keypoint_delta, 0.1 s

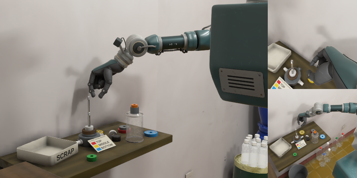R -128 251 1215, -19 92 -35, -90 -2 44, 4, tips 16 33 122, 16 62 123, 6 43 71, -10 40 63, -21 39 57. Base. Camera 412, 0 19 98, 100 0 0

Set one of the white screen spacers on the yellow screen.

R496487490512499493488499504t499491502i499507502m500500502r500500502l500500502 B500500500
